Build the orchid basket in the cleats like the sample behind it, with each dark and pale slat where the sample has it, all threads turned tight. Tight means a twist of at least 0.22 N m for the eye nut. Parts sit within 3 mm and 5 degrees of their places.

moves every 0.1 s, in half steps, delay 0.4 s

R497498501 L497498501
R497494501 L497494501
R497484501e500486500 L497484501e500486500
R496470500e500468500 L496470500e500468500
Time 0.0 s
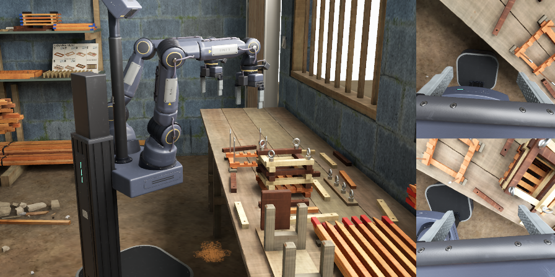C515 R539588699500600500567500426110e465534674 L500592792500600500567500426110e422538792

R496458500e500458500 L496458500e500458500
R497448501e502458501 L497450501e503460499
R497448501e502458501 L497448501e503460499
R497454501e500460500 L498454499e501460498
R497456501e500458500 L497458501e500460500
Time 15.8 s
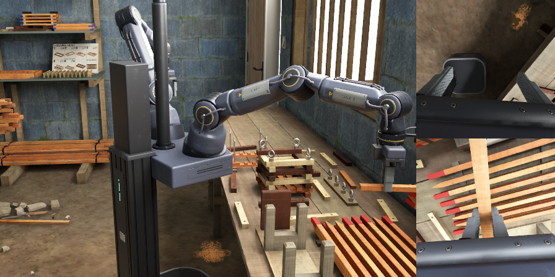C515 R623615543500600500491500400019e569550601 L440598806501600500587499550110e413503742

hold
R495474508500498500500
R490454520500494500500
R480458546500488500500
R469478570500482500500
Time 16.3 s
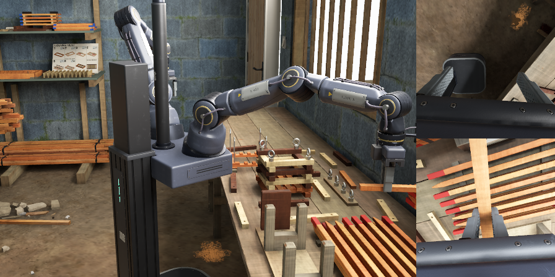C515 R623615543500600500491500400019e569551600 L441598805501600500587499550110e413503741

R464490589500478500500
R459496597500476500500
R455500599500474500500
R455502599502474501500
R454502604501472503500
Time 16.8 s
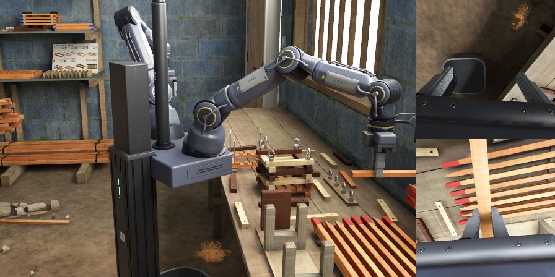C515 R617608557501600500505500400019e565531613 L441598805501600500587499550110e413503741

R455500602501472503500
R457500603502474501500
R458500599500474500500
R456502600500474500500
R455502602502474501500
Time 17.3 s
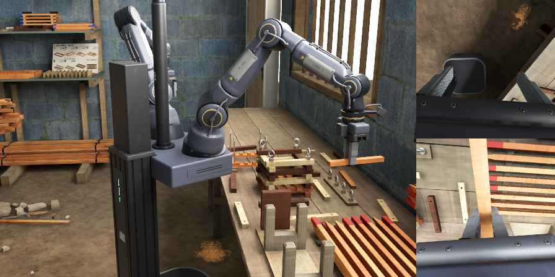C515 R605608585500600500530500405019e550512625 L441598805501600500587499550110e413503741

R458500602502474501500
R459500600502474501500
R458500599500474500500
R458502599500474500500
R458502602502472501500
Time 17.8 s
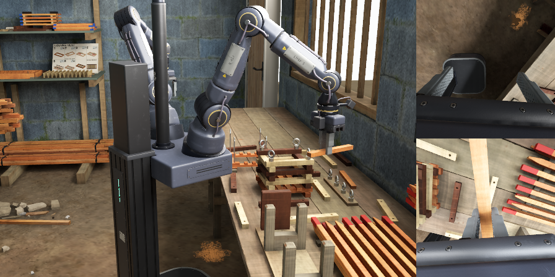C515 R594609613500600500553500415019e533503626 L440598805501600500587499550110e413503741

R459500600502474501500
R459500597500474500500
R458502599500472500500
R459502600502474501500
R458502602502474501500
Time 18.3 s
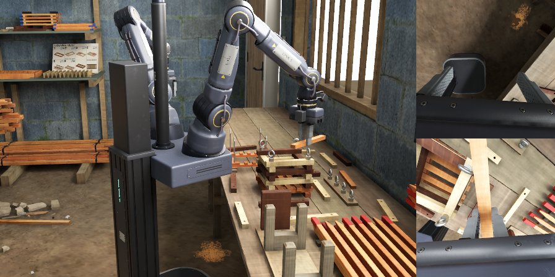C515 R582610640500600500572500431019e524501623 L440598805501600500587499550110e413503741

R459500597502474501500
R458500599502474501500
R459502600502474501500e518498552
R459502600500474500500
R460502598500474500500
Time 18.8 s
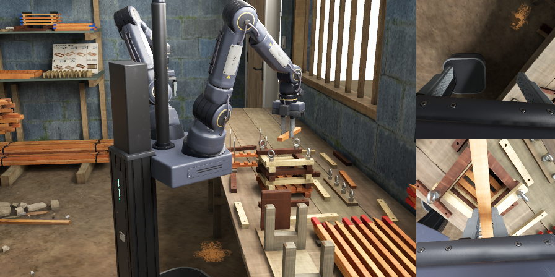C515 R571610668500600500588500452019e527501628 L440598806501600500587499550110e413503741

R460502598502474501500
R458502602502472501500
R458504599503474499500
R459514597503474499500
R460524595500474500500
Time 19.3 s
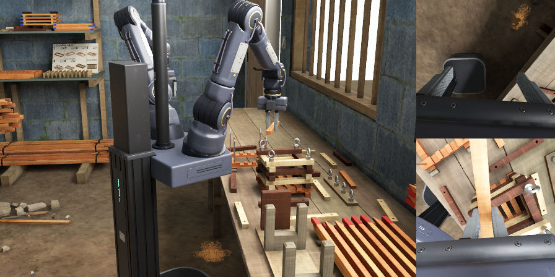C515 R559611696500600499597500475019e532501644 L440598806501600500587499550110e413503741

R464528589500476500500
R467530581502478501500
R471526567503482499500
R477518550503486499500
R488508526502492501500
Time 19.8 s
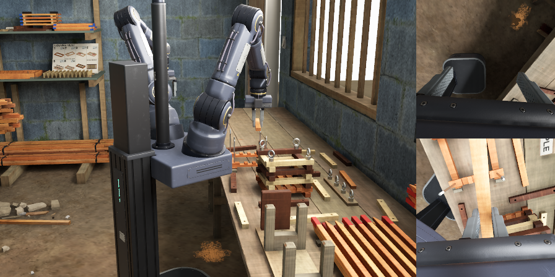C515 R548616723500600499600500500019e534505666 L440598806501600500587499550110e413503741

hold
hold
hold
hold
hold
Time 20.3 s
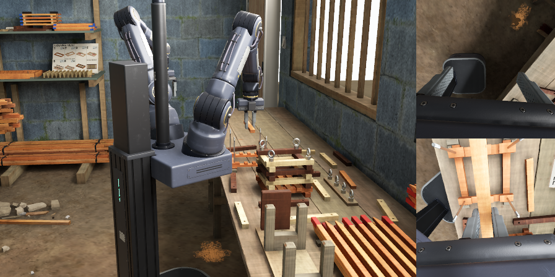C515 R543620735500600500599500511019e535509677 L440598806501600500587499550110e413503741

hold
R502498494
hold
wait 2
R497512508499500502500
R495528518500500504500
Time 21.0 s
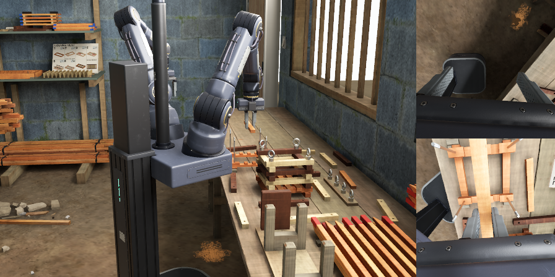C515 R544620734500600500599500511019e535509676 L440598806501600500587499550110e413503741

R494546520500502507500
R495562518502502508500
R496578509499500509500
R499584502500500507500
R497580498502500508500
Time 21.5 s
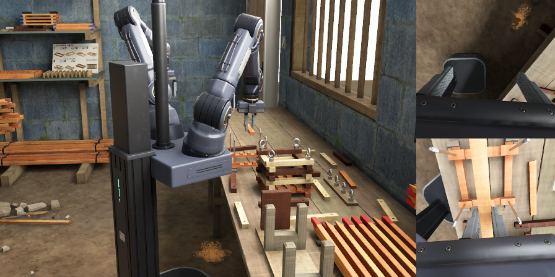C515 R543626737497600499599503510019e537513682 L440598806501600500587499550110e413503741

R497570498500500507500
R499556497
R499542497502500501500
R499530497
R499518497
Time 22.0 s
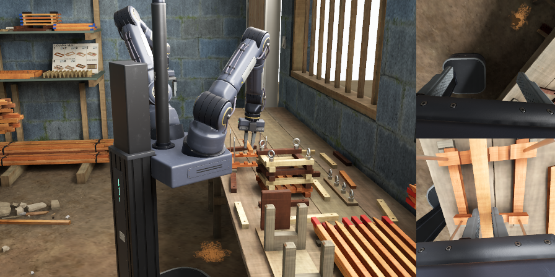C515 R542648739489599498599511510019e545527693 L440598806501600500587499550110e413503741

R501510498499500497500
R504504498502500494500
R501502498503500485500
R499502497501500479500
R499506497501500484500
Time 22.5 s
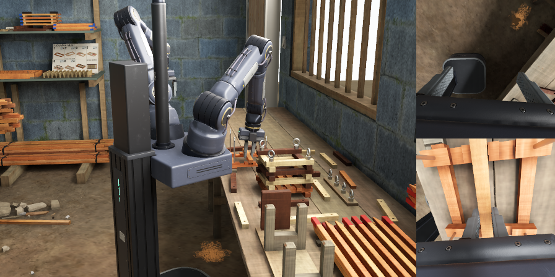C515 R542656739489599499599511510019e546532697 L440598806501600500587499550110e413503741

R499510497
hold
R499500497
hold
hold
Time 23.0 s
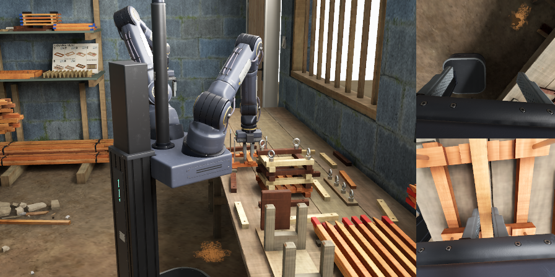C515 R542658739501600500600499510019e538530702 L440598806501600500587499550110e413503741

R501500498500500500510
R501500498500500500508
hold
hold
hold
hold
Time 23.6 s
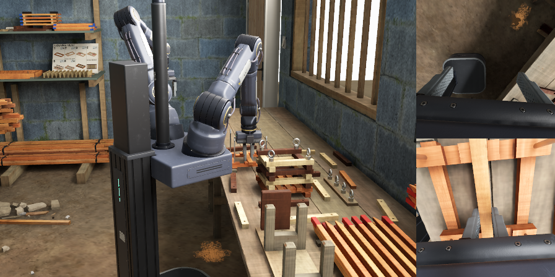C515 R542658739501600500600499510026e538531702 L440598806501600500587499550110e413503741

hold
hold
R499474497
R499448497500500500509
R502424497
R510412495500498500500
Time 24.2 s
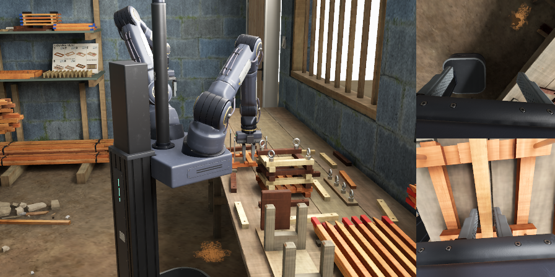C515 R542658739501600500600499510027e538531702 L440598806501600500587499550110e413503741

R526406493500496500500
R540408490500496500500
R552410486500494500500e510466440
R563422484499492502500e513476447
R581448481500492500500
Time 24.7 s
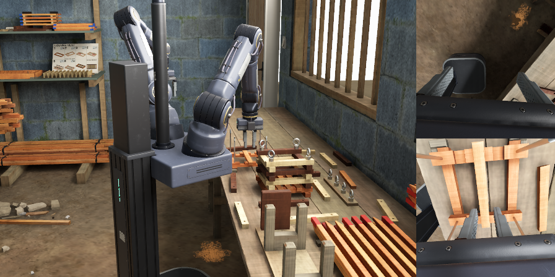C515 R545638738501600500599499511036e537518690 L440598806501600500587499550110e413503741

R591482478500490500500
R591514478500490500500
R580540483500492500500
R562568485500494500500
R541588488501494498500
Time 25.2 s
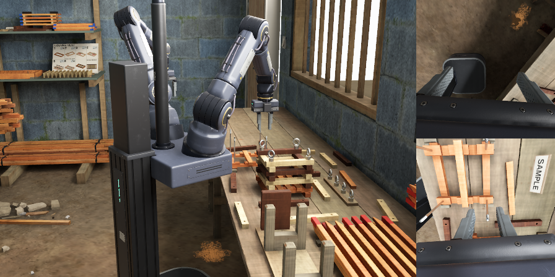C515 R565622734500600500598500519036e543514677 L440598806501600500587499550110e413504741

R527592491
R520582494
R512564496
R507546497500498500500
R502524497
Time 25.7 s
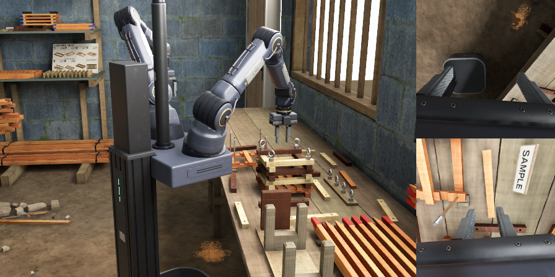C515 R580641731500600500597500525036e555526682 L440598806501600500587499550110e413504741

hold
hold
hold
R498514499
R498530499
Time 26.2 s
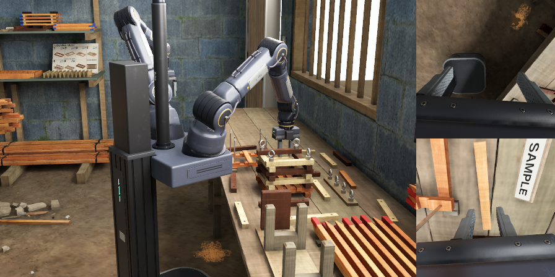C515 R582652731500600500597500525036e559533686 L440598806501600500587499550110e413504741

R499544497500502500500
R499548497
R501542498
R501530498
R499516497
hold
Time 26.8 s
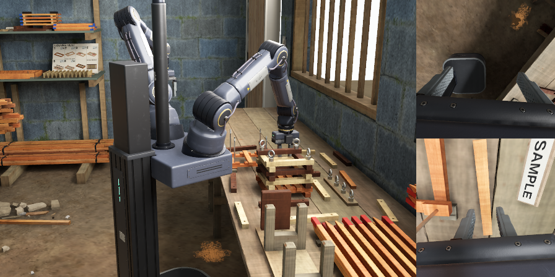C515 R582659731500600500597500525036e561539689 L440598806501600500587499550110e413504741

hold
hold
R498498499500500500464
hold
hold
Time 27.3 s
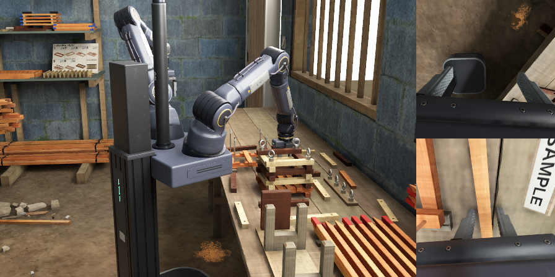C515 R582665731500600500597500524036e562542691 L440598806501600500587499550110e413504741

hold
hold
hold
hold
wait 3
R499476497
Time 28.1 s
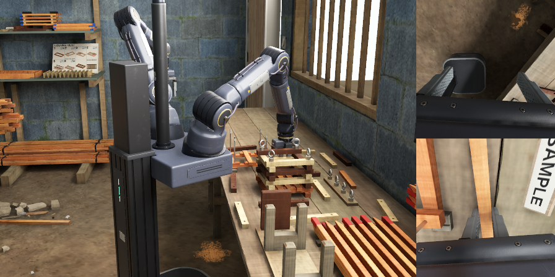C515 R582665731500600500597500524019e562542691 L440598806501600500587499550110e413504741

R499450497
R498426499
R494412501
R487404501500502500500
R480400506500504500500
R470404509500504500500
R459408512500506500500
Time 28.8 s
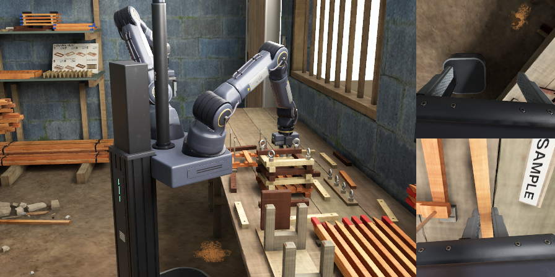C515 R582653731500600500597500525019e558532686 L440598806501600500587499550110e413504741

R447420516500508500500
R435434520500510500500
R428460523500510500500
R427484524501512503500
R438498519501510503500
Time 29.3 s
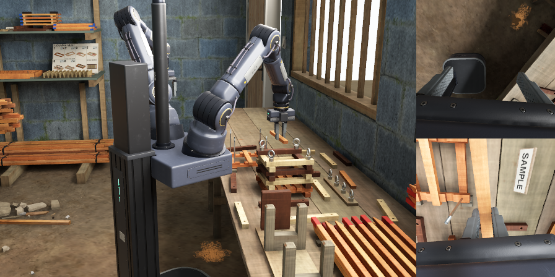C515 R574627734501600500598499520019e548518678 L440598806501600500587499550110e413504741

R455500514500506500500
R478500505
R494500498
hold
R499498497
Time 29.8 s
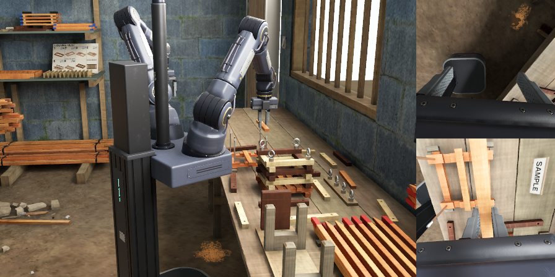C515 R556620740500600500599500511019e539513681 L440598806501600500587499550110e413504741

R497500498
R492512497502500497500
R488528497502500494500
R486546496501500491500
R488564497501502491500
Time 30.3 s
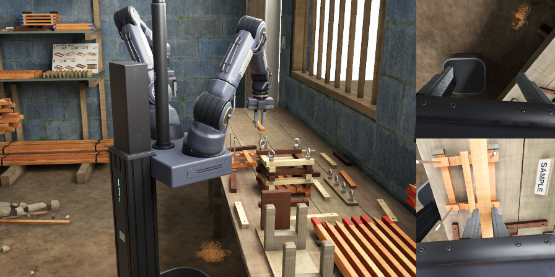C515 R554621740500600500599500510019e538513681 L440598806501600500587499550110e413504741

R494574498501500491500
R499582497502500494500
R500580496502500494500
R502568497503500492500
R499556497502500494500
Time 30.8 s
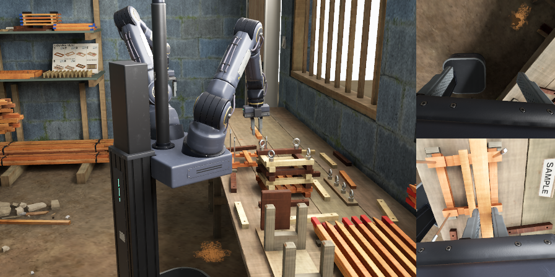C515 R551633740507600500599493510019e536518690 L440598806501600500587499550110e413504741

R499540497
R501528498
R501520498
R497510498501500503500
R495504497500500504500
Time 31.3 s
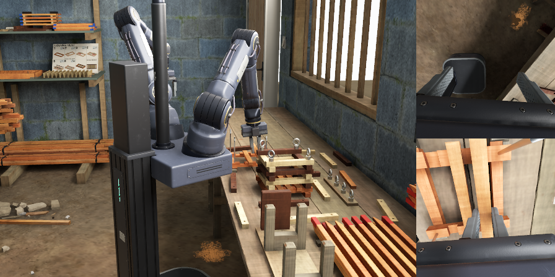C515 R551652740512599501599488510019e534527701 L440598806501600500587499550110e413504741

R498502496499500513500
R499504497498500522500
R501508498499500516500
R501510498
R499506497500500500500
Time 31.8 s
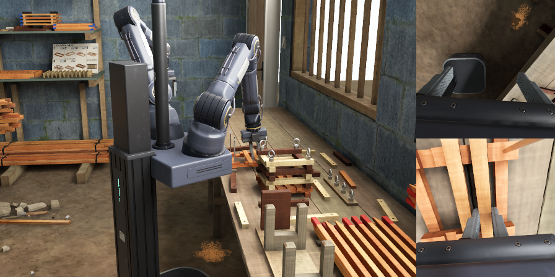C515 R551656740510600501599490510019e538530701 L440598806501600500587499550110e413504741

hold
hold
hold
R501498498500500500510
R501498498500500500508
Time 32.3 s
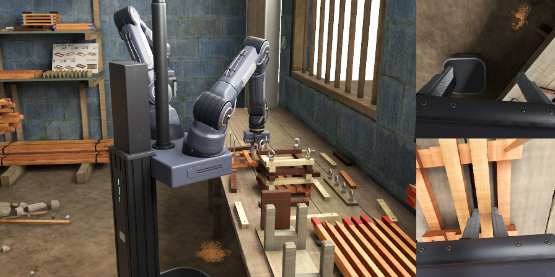C515 R551658740500600500600500510019e544533700 L440598806501600500587499550110e413504741

hold
hold
hold
hold
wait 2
R499474497
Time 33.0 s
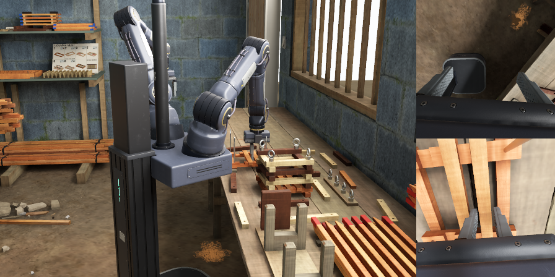C515 R551658740500600500600500510027e545533700 L440598806501600500587499550110e413504741

R499446497
R503420495
R508406491500500500509
R514396490
R519396486e487448439
R538410475500502500500e496458440
R557430463e509472442
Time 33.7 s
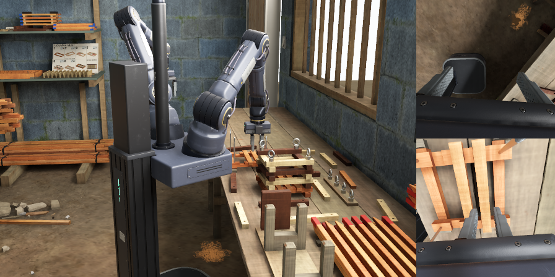C515 R552642739500600500600500510027e543523691 L440598806501600500587499550110e413504741

R576462452500502500500e523490450
R588488445500502500500e532502461
R593506441500502500500
R592516443500502500500
R591526444500504500500
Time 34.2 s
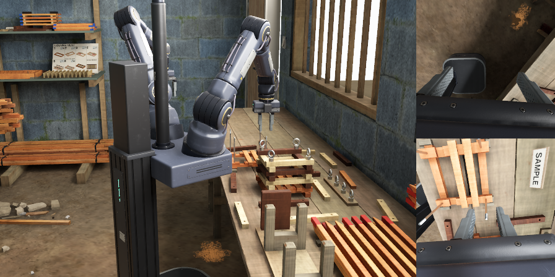C515 R565621732500600500600500509036e544513675 L440598806501600500587499550110e413503741

R587532447
R586534444
R588534445501502498500
R587532447501504498500
R589532443
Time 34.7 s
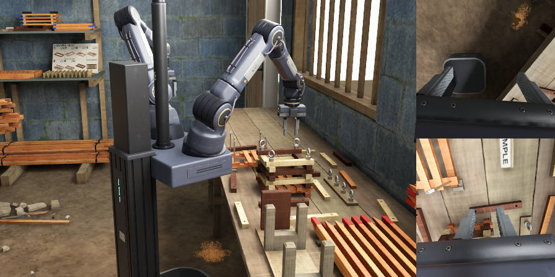C515 R590627717500600500600500506036e555518668 L440598806501600500587499550110e413503741

R585532446500502500500
R588532445
R587532447500502500500
R587534447501504498500
R580538450
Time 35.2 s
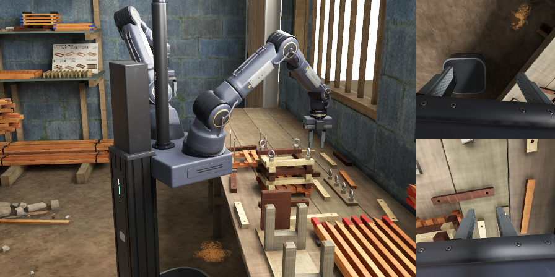C515 R615636703500600500600500504036e568529663 L440598806501600500587499550110e413503741

R569542456
R547542471498502499500
R526536481
R510520492
hold
